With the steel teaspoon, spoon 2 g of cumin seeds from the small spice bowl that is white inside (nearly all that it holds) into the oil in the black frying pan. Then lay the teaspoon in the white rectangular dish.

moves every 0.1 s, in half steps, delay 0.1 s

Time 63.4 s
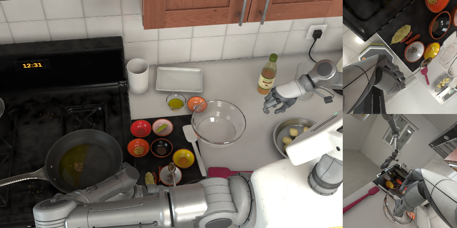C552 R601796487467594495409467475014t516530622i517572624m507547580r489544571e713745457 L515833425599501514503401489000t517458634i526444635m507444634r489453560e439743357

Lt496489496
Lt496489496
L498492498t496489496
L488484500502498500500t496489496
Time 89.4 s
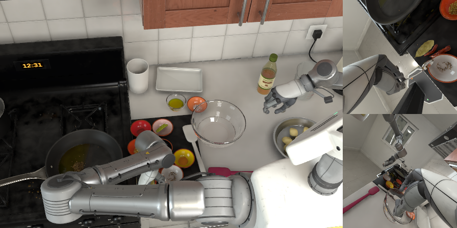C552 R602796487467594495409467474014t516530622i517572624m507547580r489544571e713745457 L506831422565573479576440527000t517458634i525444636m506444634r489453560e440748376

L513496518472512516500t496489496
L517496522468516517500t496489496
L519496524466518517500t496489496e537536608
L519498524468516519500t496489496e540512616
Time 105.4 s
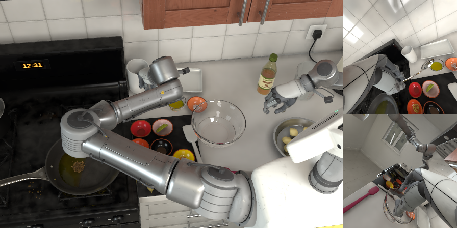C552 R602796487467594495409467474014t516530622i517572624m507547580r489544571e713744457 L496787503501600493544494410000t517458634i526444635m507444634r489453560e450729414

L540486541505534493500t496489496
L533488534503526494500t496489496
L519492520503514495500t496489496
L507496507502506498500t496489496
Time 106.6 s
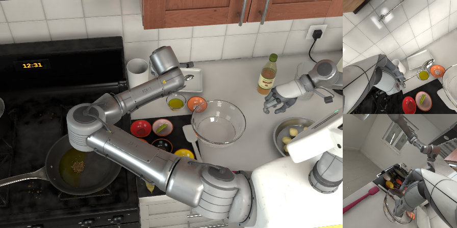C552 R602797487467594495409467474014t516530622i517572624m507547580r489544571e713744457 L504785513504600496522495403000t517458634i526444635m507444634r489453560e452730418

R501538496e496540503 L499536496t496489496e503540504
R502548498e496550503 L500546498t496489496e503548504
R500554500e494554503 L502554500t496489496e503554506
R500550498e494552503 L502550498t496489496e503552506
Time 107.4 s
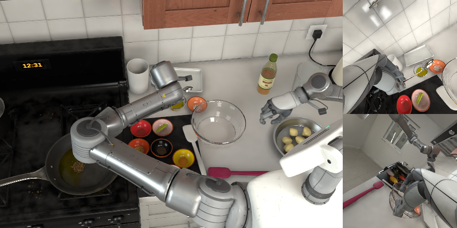C552 R602815486467594495409467474014t516530622i517572624m507547580r489544571e713762456 L504803512504600496522495403000t517458634i526444635m507444634r489453560e452748418

R500540500e496546503 L502538498t496489496e503544504
R500540498e496544503 L500538498t496489496e503544504
R502538498e496542503 L500536498t496489496e503542504
R502538498e496542503 L500538498t496489497e503544504
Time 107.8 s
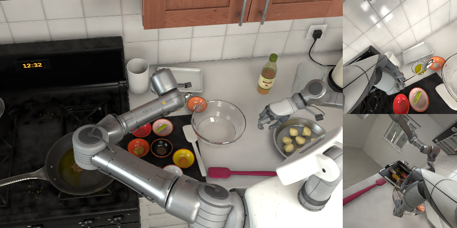C552 R602823487467594495409467475014t516530622i517572624m507547580r489544571e713771457 L504812512504600496522495403000t517458634i526444635m507444634r489453560e452757418

R502534498e496542503 L502536498t496489497e503542504
R500526498e498536502 L502528498t496489496e503536504
R500514498e499522504 Lt496489496e503522504
Re498510502 Lt496489496
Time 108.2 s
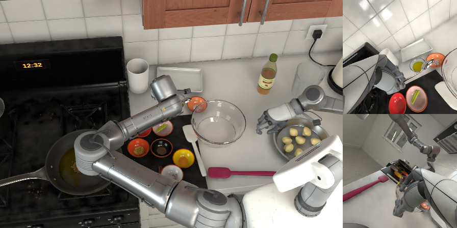C552 R602830487467594495409467475014t516530622i517572624m507547580r489544571e713777457 L504819512504600496522495403000t517458634i526444635m507444634r489453560e452763418

Lt496489496
Lt496489496
R501500496 Lt496489496
Lt496489496
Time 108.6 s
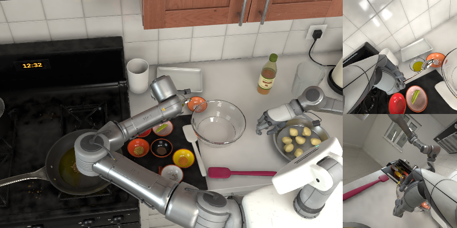C552 R602830487467594495409467474014t516530622i517572624m507547580r489544571e713777457 L504818512504600496522495403000t517458634i526444635m507444634r489453560e452763418

Lt496489496
Lt496489496
Lt496489496
Lt496489496
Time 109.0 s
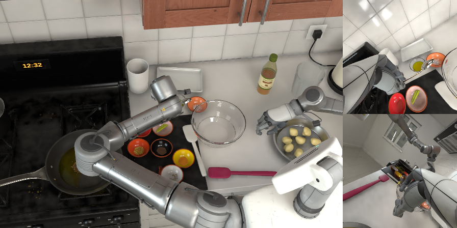C552 R602830487467594495409467474014t516530622i517572624m507547580r489544571e713777457 L504819512504600496522495403000t517458634i526444635m507444634r489453560e452763418

Lt496489496
Lt496489496
Lt496489496
Lt496489496
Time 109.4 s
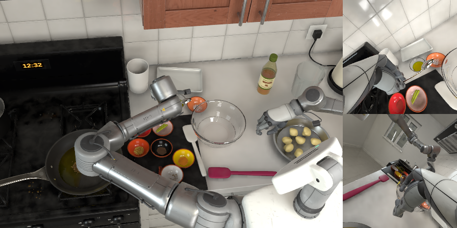C552 R602830487467594495409467474014t516530622i517572624m507547580r489544571e713777457 L504819512504600496522495403000t517458634i526444635m507444634r489453560e452763418

Lt496489496
Lt496489496
Lt496489496
Lt496489496
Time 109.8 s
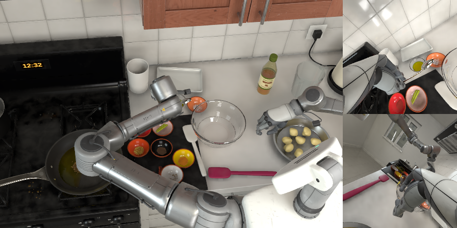C552 R602830487467594495409467474014t516530622i517572624m507547580r489544571e713777457 L504819512504600496522495403000t517458634i526444635m507444634r489453560e452763418

Lt496489496
Lt496489496
Lt496489496
Lt496489496
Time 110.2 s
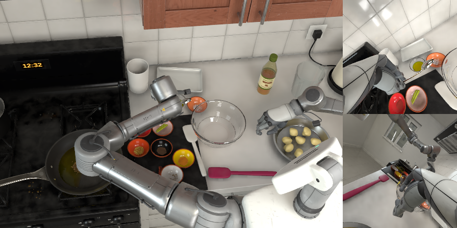C552 R602830487467594495409467474014t516530622i517572624m507547580r489544571e713777457 L504819512504600496522495403000t517458634i526444635m507444634r489453560e452763418

Lt496489496
Lt496489496
Lt496489496
Lt496489496
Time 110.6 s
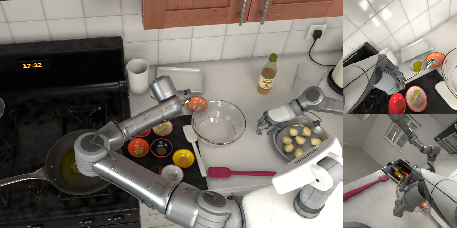C552 R602830487467594495409467474014t516530622i517572624m507547580r489544571e713777457 L504819512504600496522495403000t517458634i526444635m507444634r489453560e452763418

Lt496489496
Lt496489496
Lt496489496
Lt496489496
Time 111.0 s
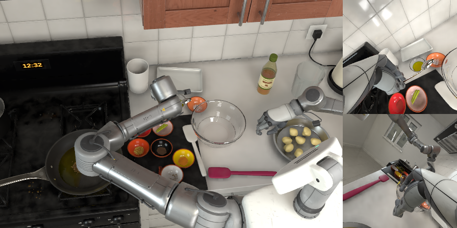C552 R602830487467594495409467474014t516530622i517572624m507547580r489544571e713777457 L504819512504600496522495403000t517458634i526444635m507444634r489453560e452763418

Lt496489496
Lt496489496
Lt496489496
Lt496489496
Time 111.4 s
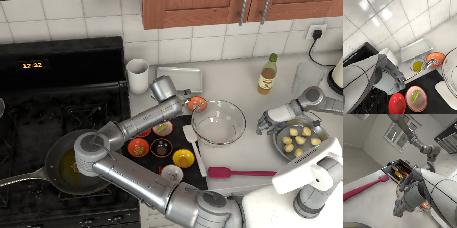C552 R602830487467594495409467474014t516530622i517572624m507547580r489544571e713777457 L504819512504600496522495403000t517458634i526444635m507444634r489453560e452763418

Lt496489496
Lt496489496
Lt496489496
Lt496489496
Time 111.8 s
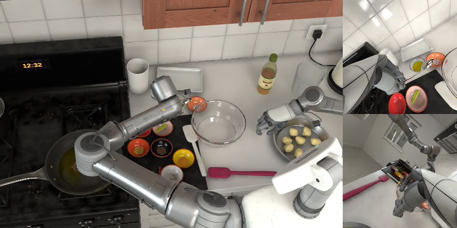C552 R602830487467594495409467474014t516530622i517572624m507547580r489544571e713777457 L504819512504600496522495403000t517458634i526444635m507444634r489453560e452763418

Lt496489496
Lt496489496
Lt496489496
L503502510502500500500t496489496
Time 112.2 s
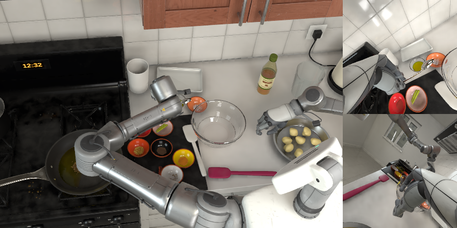C552 R602830487467594495409467474014t516530622i517572624m507547580r489544571e713777457 L504819512504600496522495403000t517458634i526444635m507444634r489453560e452763418

L505506534502502500500t496489496
L509510561502502500500t496489496
L514512587504502501500t496489496
L516516599506504501500t496489496
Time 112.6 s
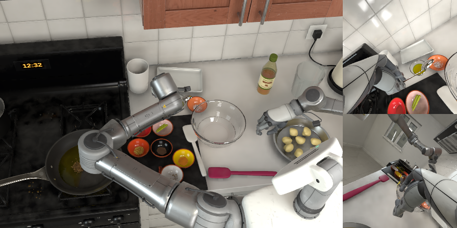C552 R602830486467594495409467474014t516530622i517572624m507547580r489544571e713777457 L505820521505600496521495402000t517458634i526444635m507444634r489453560e457767426

L516516603506504501500t496489496
L514514603506504501500t496489496e568520571
L516514601508504501500t496489496e572516569
L516514601t496489496
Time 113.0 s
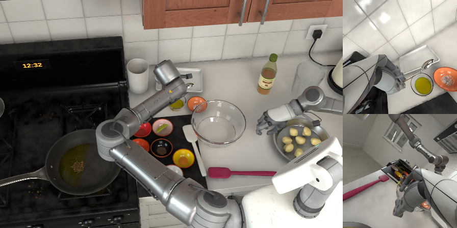C552 R602830487467594495409467474014t516530622i517572624m507547580r489544571e713777457 L508824543504600499518498402000t517458634i526444635m507444634r489453560e470770440

L514516603508502501500t496489496
L513518595508502501500t496489496
L511526579506502501500t496489496
L507536553506502501500t496489496
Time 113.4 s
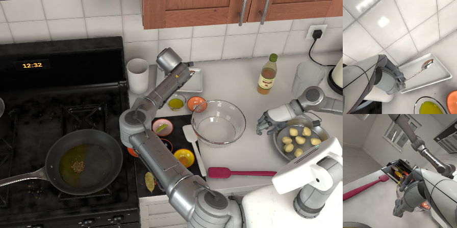C552 R602830487467594495409467475014t516530622i517572624m507547580r489544571e713777457 L511829564504600501516501401000t517458634i526444635m507444634r489453560e488774452

L504548530t496489496
L501556508t496489496
L500556500t496489496
L497550496t496489496
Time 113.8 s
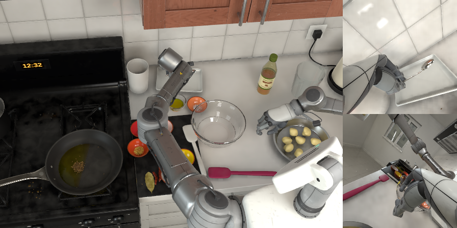C552 R602830487467594495409467474014t516530622i517572624m507547580r489544571e713777456 L512839570504600503515502401000t517458634i526444635m507444634r489453560e496780455

L499542496t496489496
L499532496t496489496
L501524494t496489496
L499518494t496489496
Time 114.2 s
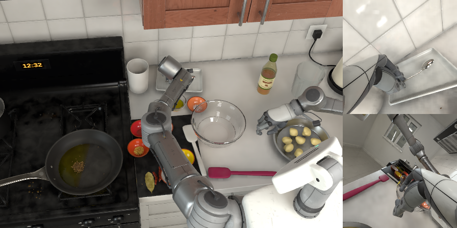C552 R602830487467594495409467475014t516530622i517572624m507547580r489544571e713777456 L512847570504600503515503401000t517458634i526444635m507444634r489453560e499785455

L499512496t496489496
L499506496t496489496
Lt496489496
Lt496489496
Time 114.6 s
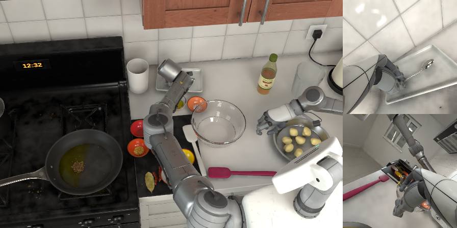C552 R602830487467594495409467474014t516530622i517572624m507547580r489544571e713777456 L512850570504600504515503401000t517458634i526444635m507444634r489453560e500786455

Lt496489496
Lt496489496
Lt496489496
Lt496489496
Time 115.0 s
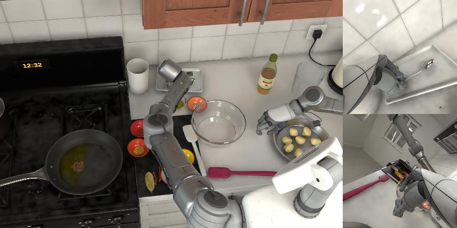C552 R602830487467594495409467474014t516530622i517572624m507547580r489544571e713777456 L512850570504600504515503401000t517458634i526444635m507444634r489453560e499786455

L499496492t496489496e507496505
Lt496489496e507494505
Lt496489496
L499498494t496489496
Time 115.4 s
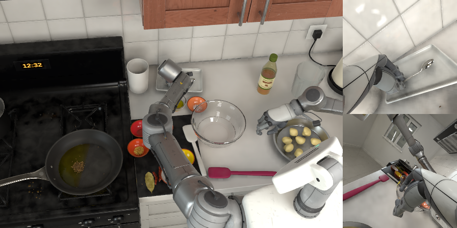C552 R602830487467594495409467474014t516530622i517572624m507547580r489544571e713777456 L512850570504600504515503401000t517458634i526444635m507444634r489453560e499785455

Lt496489496
Lt496489496
Lt496489496
Lt496489496
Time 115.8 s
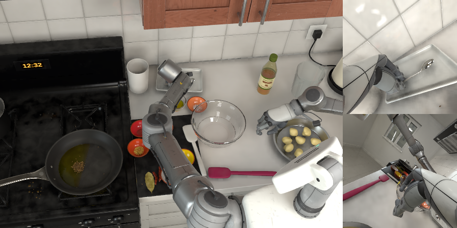C552 R602830487467594495409467475014t516530622i517572624m507547580r489544571e713777456 L512850570504600504515503401000t517458634i526444635m507444634r489453560e499785455

Lt496489496
Lt496489496
Lt496489496
Lt496489496
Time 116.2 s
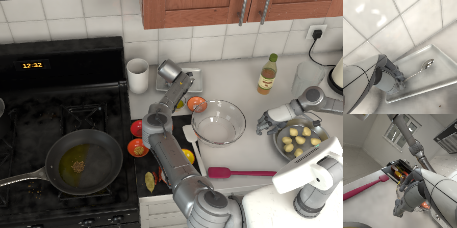C552 R602830487467594495409467474014t516530622i517572624m507547580r489544571e713777456 L512850570504600504515503401000t517458634i526444635m507444634r489453560e498785455

L499500496t497492497i499505498
Lt499497499i500502499m500501499
Lt500501500i500499500m500499500
hold
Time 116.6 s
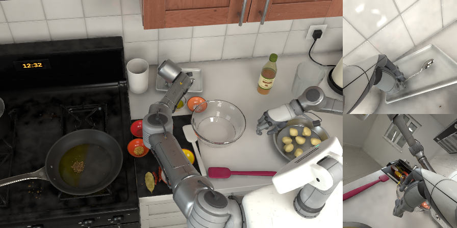C552 R602830487467594495409467474014t516530622i517572624m507547580r489544571e713777456 L511850570504600504515503401000t517459634i526444635m507444634r489453560e499785455

Li500499500m500499500
Lt500501500i500499500m500499500
Lt500503500i500497500m500497500
Lt499507500i500492500m500493500r500501503
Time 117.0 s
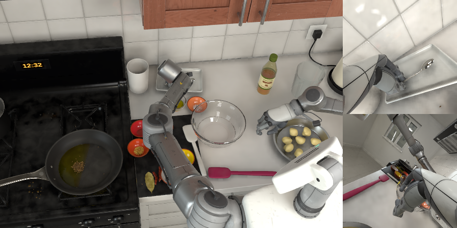C552 R602830487467594495409467474014t516530622i517572624m507547580r489544571e713777456 L511850570504600504515503401002t517460634i526442636m507442634r489453560e499785455

Lt498509500i500489500m500489501r500503506
Li500490500m500490501r500503507
Lr500502507
hold
